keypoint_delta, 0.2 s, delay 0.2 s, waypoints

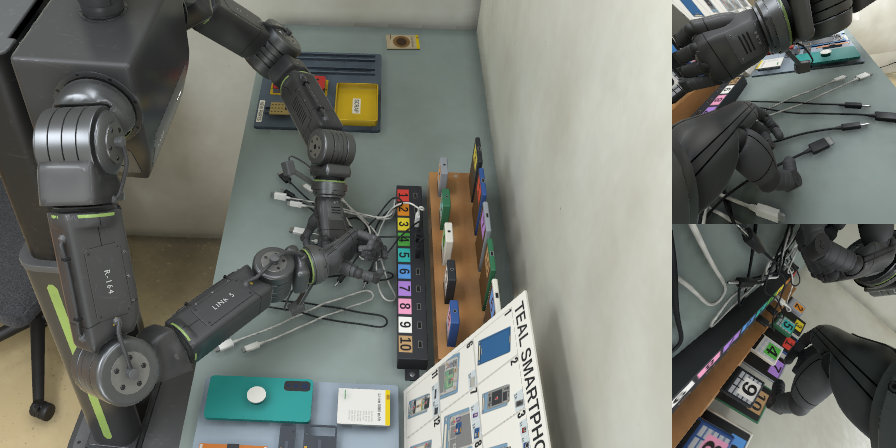R 92 1004 903, 97 14 -22, 22 0 98, 13, tips 14 21 91, 14 58 91, 5 37 63, -9 34 55, -18 32 50. L -42 1082 992, -40 89 -20, -44 0 90, 15, tips 14 -20 90, 14 -59 92, 5 -37 62, -9 -34 55, -18 -33 50. Base. Camera 1109, 0 71 71, 100 0 0

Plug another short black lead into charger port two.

R500499499499502497500502506t500499500i500501500m500500500r500500500l500500500 L489501495503501496499501504t501496499i501504498m500500499r500500499l501500499 B500501500
